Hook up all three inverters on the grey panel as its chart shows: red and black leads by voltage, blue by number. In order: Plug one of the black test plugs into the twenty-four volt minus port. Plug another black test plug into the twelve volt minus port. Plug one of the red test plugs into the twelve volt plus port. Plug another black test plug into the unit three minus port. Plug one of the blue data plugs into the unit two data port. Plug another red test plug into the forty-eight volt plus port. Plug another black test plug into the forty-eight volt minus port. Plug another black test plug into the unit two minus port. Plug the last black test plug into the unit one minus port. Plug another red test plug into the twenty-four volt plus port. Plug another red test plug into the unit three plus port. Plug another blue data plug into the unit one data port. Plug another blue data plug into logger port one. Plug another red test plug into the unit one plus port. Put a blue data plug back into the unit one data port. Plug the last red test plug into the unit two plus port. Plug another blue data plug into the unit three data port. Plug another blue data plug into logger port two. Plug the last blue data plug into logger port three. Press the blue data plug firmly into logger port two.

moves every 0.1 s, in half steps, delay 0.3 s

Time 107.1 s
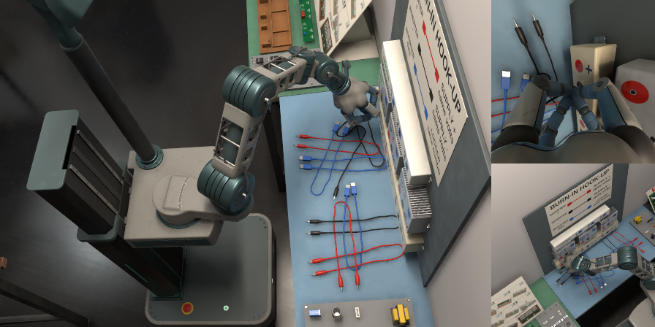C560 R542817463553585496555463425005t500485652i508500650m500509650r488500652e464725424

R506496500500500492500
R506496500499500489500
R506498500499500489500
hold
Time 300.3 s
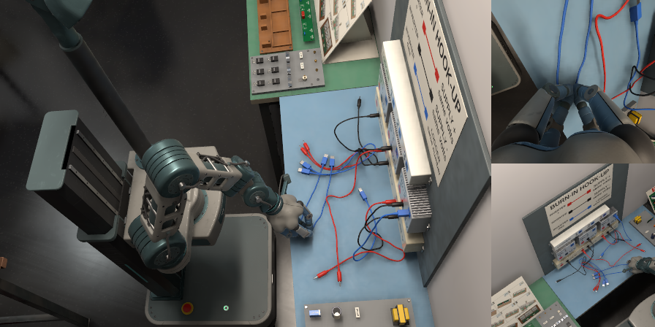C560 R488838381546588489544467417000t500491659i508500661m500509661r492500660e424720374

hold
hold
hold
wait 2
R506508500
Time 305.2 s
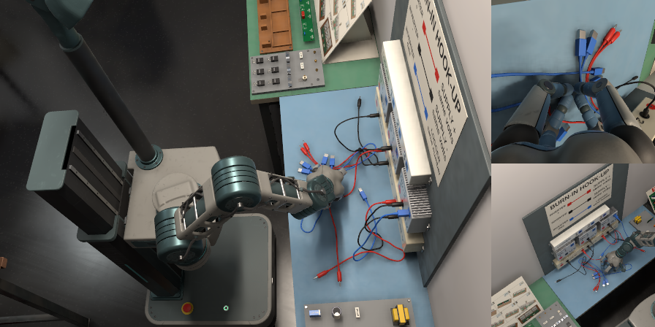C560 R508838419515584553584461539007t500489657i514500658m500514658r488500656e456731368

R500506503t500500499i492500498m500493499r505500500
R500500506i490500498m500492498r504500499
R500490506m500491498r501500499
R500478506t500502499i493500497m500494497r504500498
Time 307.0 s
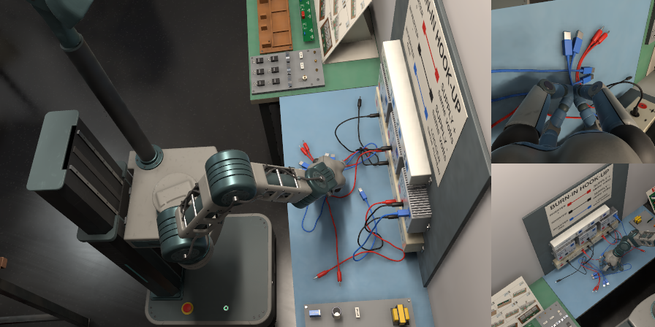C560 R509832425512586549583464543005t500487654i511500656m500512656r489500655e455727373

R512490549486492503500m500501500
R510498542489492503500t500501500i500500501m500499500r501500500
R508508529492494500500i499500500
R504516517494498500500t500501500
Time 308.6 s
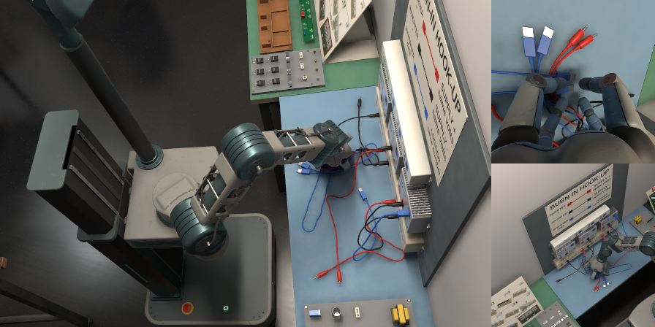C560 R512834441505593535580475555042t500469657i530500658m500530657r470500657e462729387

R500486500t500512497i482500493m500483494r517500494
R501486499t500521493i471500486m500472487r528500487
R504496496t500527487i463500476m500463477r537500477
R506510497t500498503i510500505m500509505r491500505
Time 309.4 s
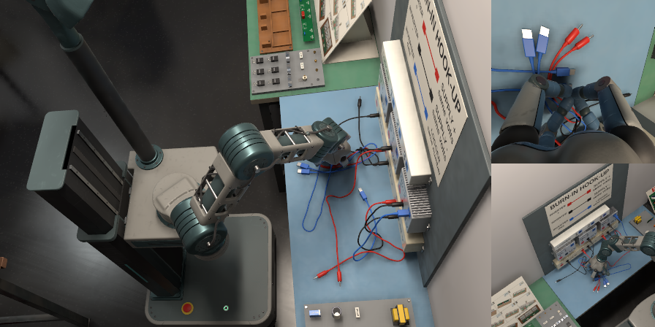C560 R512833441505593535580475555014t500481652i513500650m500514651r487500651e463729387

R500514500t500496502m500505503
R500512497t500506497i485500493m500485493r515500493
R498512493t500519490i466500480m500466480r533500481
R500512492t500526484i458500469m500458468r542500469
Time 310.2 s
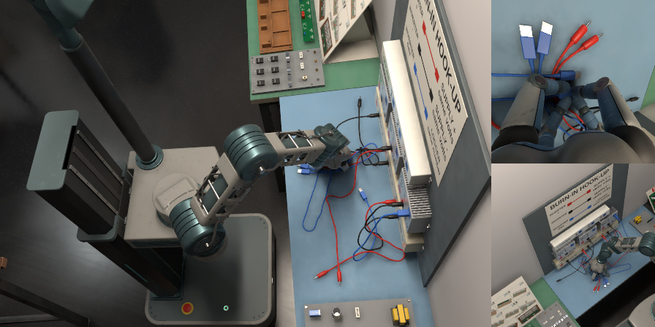C560 R512839441505593536579475555010t500479653i508500650m500508650r484500654e464732387

R500504494
R500500494
R500494497
R501488499
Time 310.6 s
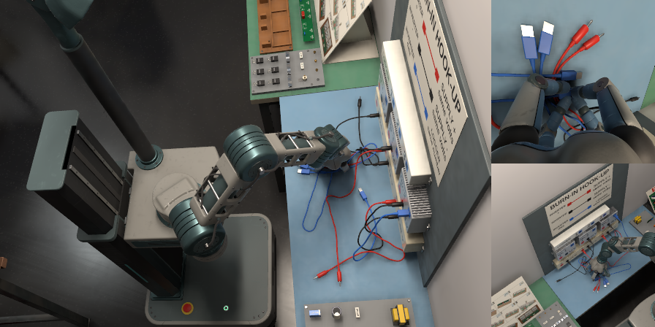C560 R512839440505593536579475555010t500479653i508500650m500509650r484500654e464732387

R500482500t500519490i480500486m500479485r530500479
R500484500t500515492i485500490m500484489r525500484
Rt500511496i491500495m500491495r518500490
Rt500509497i494500497m500494497r514500493
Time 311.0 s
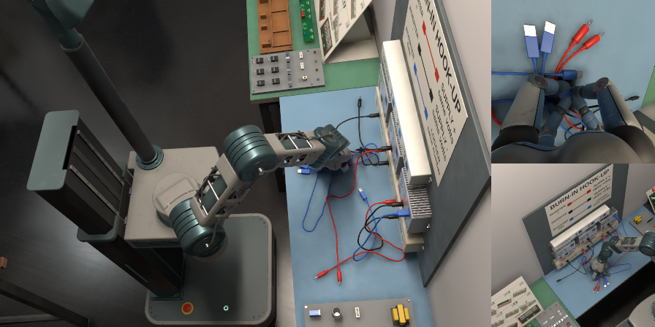C560 R512837440505593535580475555011t500479654i508500650m500509650r484500654e463731386

Rr513500493
Rt500511495
R500498497
R500498492
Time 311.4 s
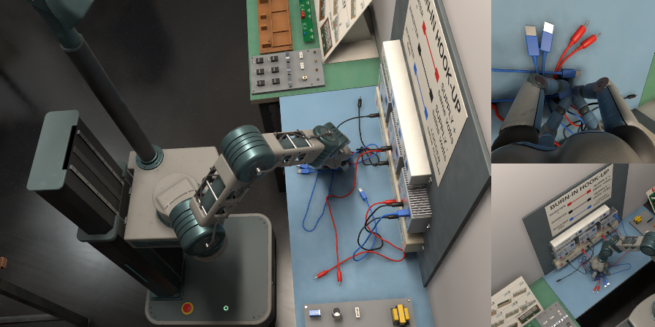C560 R512836440505593535580475555014t500477655i510500651m500510651r485500654e463730386

R498496482
R499496469
R500498459r512499494
R500504459r512499494
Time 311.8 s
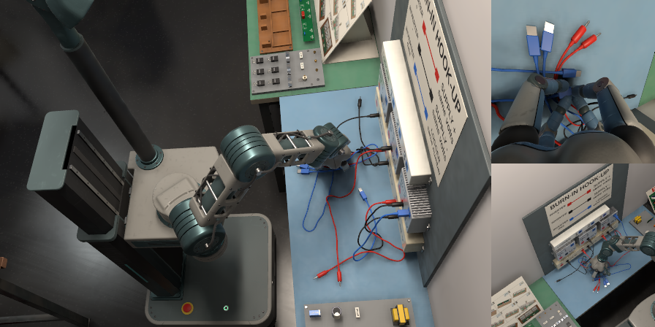C560 R512835439505593535580475555014t500477655i510500651m500510652r485500654e462730385

R501508466r512499494
R500512479r512498493
R501514490t500509496i495500497m500494497r509499495
R500510497t500503499i498500499m500498499r503500499
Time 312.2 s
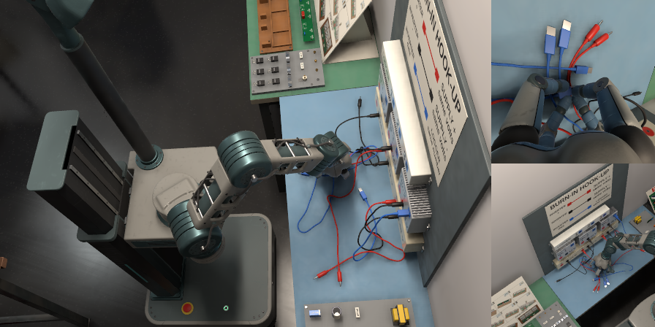C560 R512835431505593535580475555014t500477655i510500651m500510652r484500654e461729380

R500504500t500499500i501500500m500501500r499500500
Rt500497500i503500500m500503500r497500500
Rt500497500i503500500m500503500r497500500
hold
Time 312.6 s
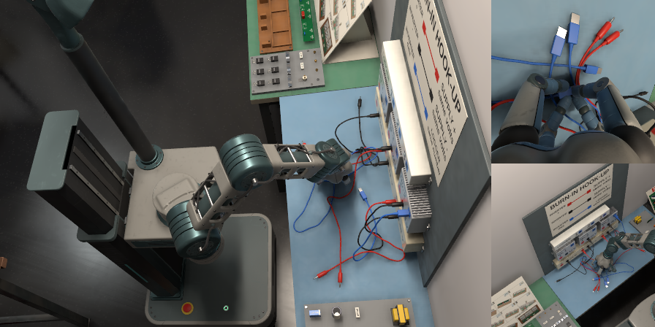C560 R512838429505593535580475555015t500476656i511500652m500511652r483500655e462730380

hold
hold
Rt500499500
hold
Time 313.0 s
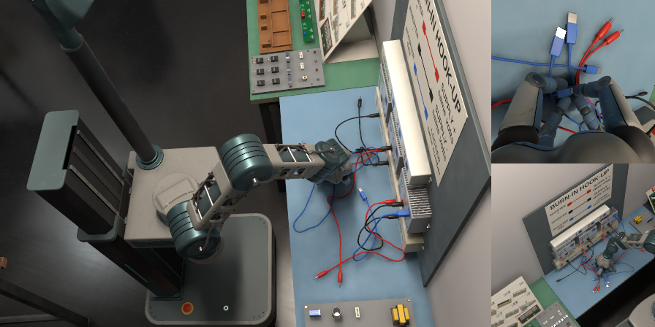C560 R512838429505593535580475555021t500473656i514500652m500514652r480500655e462730380

R500496500
R500482500
R499468501t500502500i501500500m500501500r499500500
R500466503i507500502m500507502r496500501
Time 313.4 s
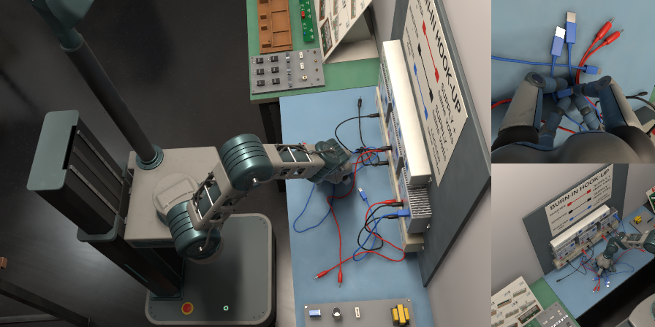C560 R512838429505593535580475555022t500473655i514500652m500514652r480500655e462730380

R497470506t500500502i514500506m500513505r493500502
R488470516500506500500m500512505
R476468529500512500500
R472476534500514500500i503500501r498500501
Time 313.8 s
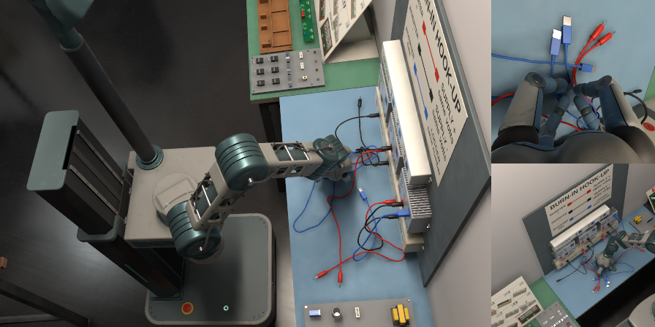C560 R512832429505593535580475555024t500474656i517500653m500517653r478500655e459727379

R476486529500512500500
R487494518500508500500
hold
hold
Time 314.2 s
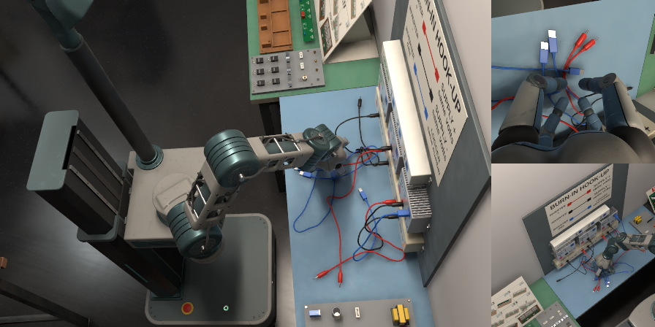C560 R508827434508593535583474549035t500472658i527500657m500527657r473500657e454724380

hold
R501510511500506500500
R500522524500512500500
R498532538500518500500
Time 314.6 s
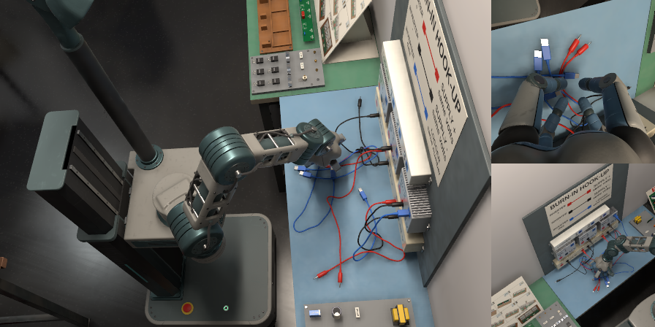C560 R506826436509593535585475546035t500472658i527500657m500527657r473500657e453723381

R498538541500520500500
R497540530500516500500
R498536517500510500500
R499530504
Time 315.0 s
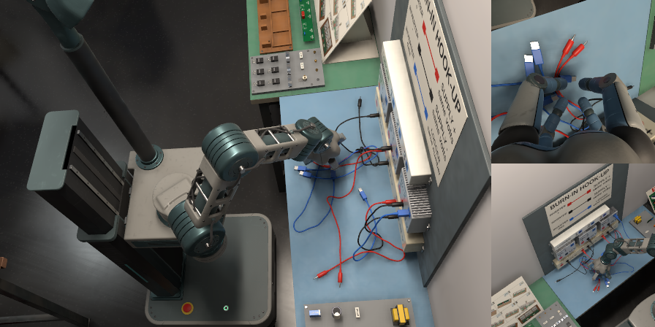C560 R506831442512593534589475538035t500473658i527500657m500527657r473500657e455725387

R499522501
R500514500
Rt500504498i493500497m500492497r507500497
Rt500514494i476500489m500476489r522500490
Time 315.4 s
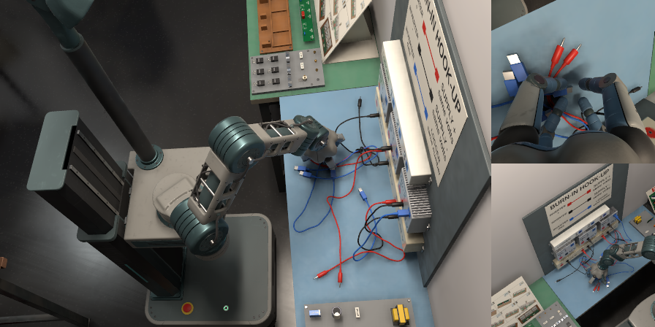C560 R506837445514593533591475532035t500473657i527500657m500527657r474500657e457727390

Rt500523488i463500478m500463477r535500479
Rt500522488i467500478m500467477r533500478
R501504499t500522486i476500481m500476481r534500475
R500506497t500522487r534500475
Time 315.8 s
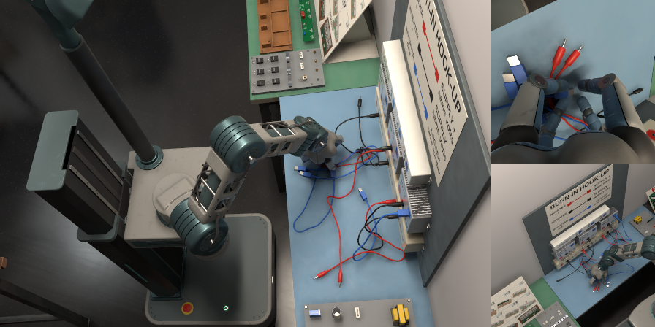C560 R506839445514594533591475532015t500479654i514500652m500514652r481500654e458727391

R498506493
R497506492r534500475
hold
R498506493
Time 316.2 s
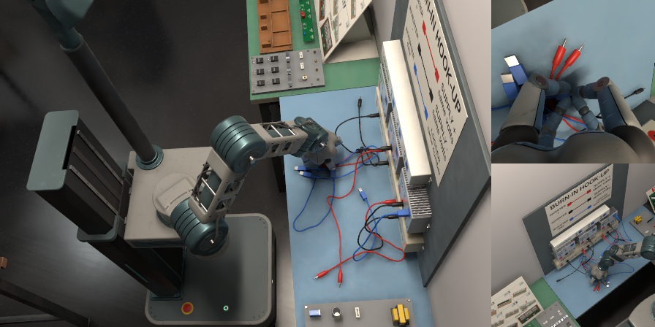C560 R506839445514593533591475532009t500480653i509500649m500508649r482500654e458727391

hold
R498502493
R500498494
R500494497
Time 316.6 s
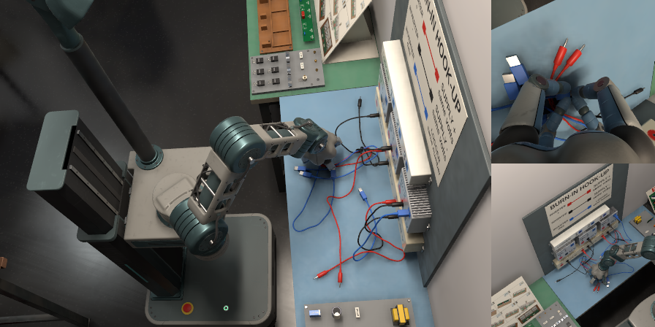C560 R506839445514593533591474532009t500481653i509500649m500508649r482500654e457727390

R500488500t500520488i479500484m500479484r532500477
R499484499t500515492i486500490m500486490r525500484
R500486500t500514494i487500492m500487492r523500486
R500492500t500514493
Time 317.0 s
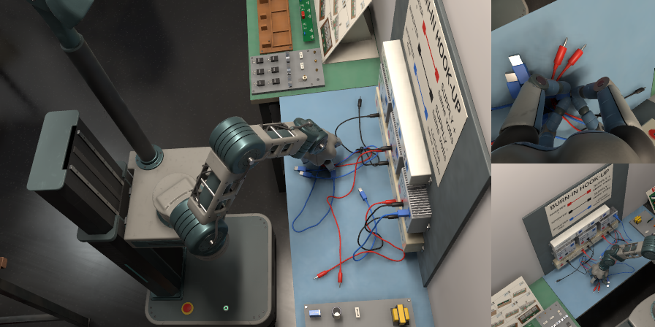C560 R506838444514593533591475532009t500480653i509500649m500508649r482500654e457727390

Rt500513494i490500494m500490494r520500488
Rt500508497i497500498m500497498r512499494e494506497
hold
Rr513499494
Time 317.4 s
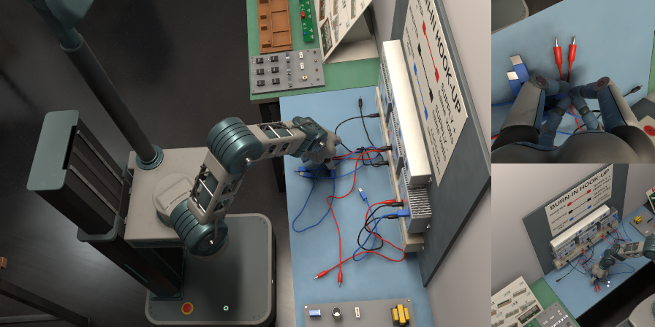C560 R506836444514593533591475532010t500480654i509500650m500509650r482500654e456726389

Rt500509496r513499493
hold
hold
hold
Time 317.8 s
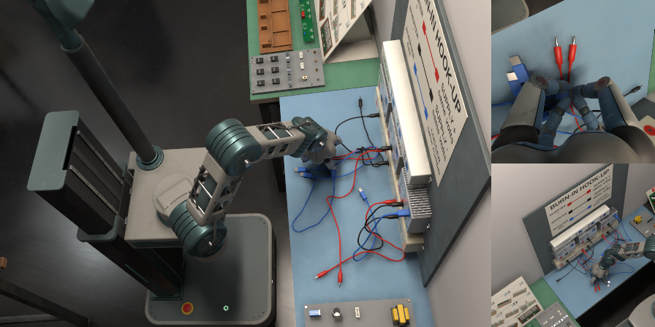C560 R506836444514593533591475532012t500479655i511500650m500510650r481500654e455727389

hold
hold
hold
hold
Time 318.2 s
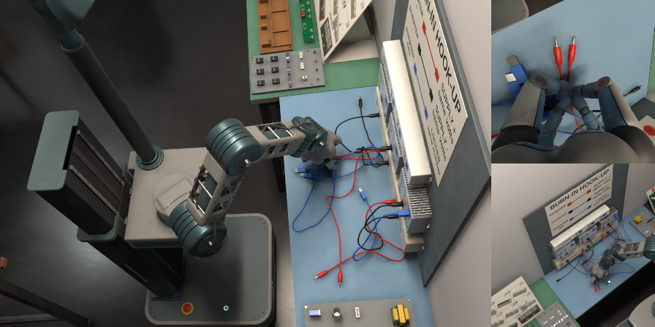C560 R506836444514593533591475532012t500479655i511500650m500510650r481500654e455727389

Rr513499493
Rr513499493
R500500497r513499493
R495498490r513498493
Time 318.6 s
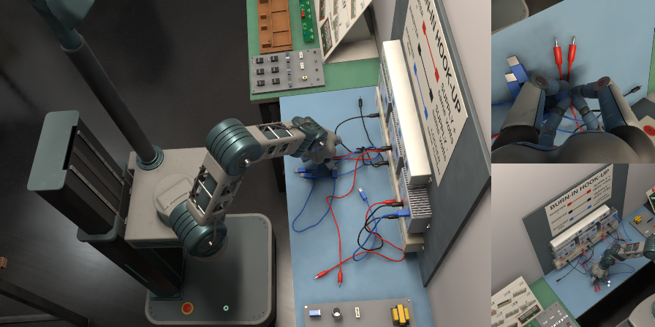C560 R506836444514593533591475532012t500479655i511500650m500510650r481500654e455727389

R492498482r513498493
R489500474r513498493
R487504469r513498493
R489510476r513498493
R494512489t500507497i497500498m500497498r510499495
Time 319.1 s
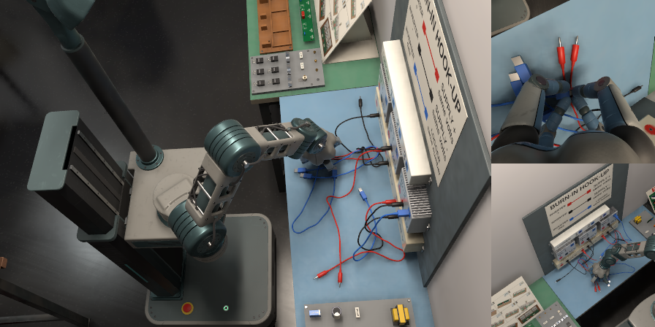C560 R505835442514593533591475532012t500479655i511500650m500510650r481500654e454726386

R498510496t500502499i499500499m500499499r503500498
Rt500499500i501500500m500501500r499500500
Rt500497500i503500500m500503500r497500500
hold
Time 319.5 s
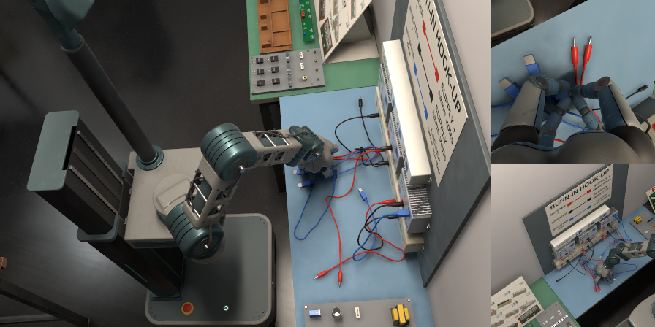C560 R503837438514593533591475532012t500479655i511500650m500510650r481500654e453726385

hold
hold
R500498500
R500494500
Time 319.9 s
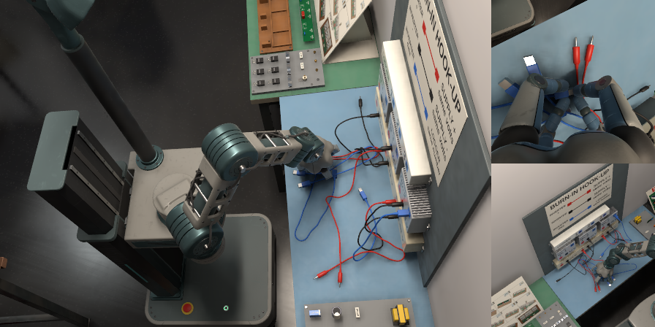C560 R503838437514593533591475532018t500476655i514500651m500513651r478500655e453726385

R501482501
R500472503
R500478503
R500492500t500498501i508500504m500508504r497500501
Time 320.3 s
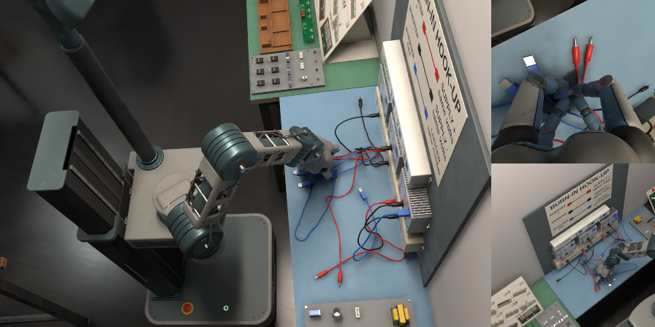C560 R503837437514593533591475532019t500476655i514500651m500513651r477500655e453725385

Rt500497502i511500505m500511505r495500502
Rt500497502i512500505m500512505
Rt500497502i509500504m500509504r496500502
R500492503t500503501i501500503m500501503r502500502
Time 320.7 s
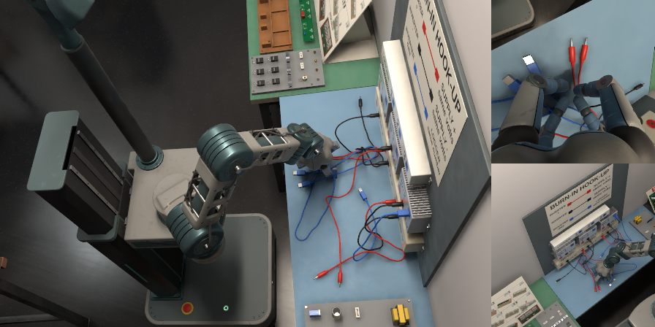C560 R503833438514593533591475532023t500475656i517500652m500517652r476500655e451724384

R502478507501502499500t500504500r503500501
R504462525503512497500t500506500i496500501m500496501r504500501
R505454548503526497500t500506500i495500500m500495500r506500500
R506454576505544491500t500505500i494500500m500494500r506500500
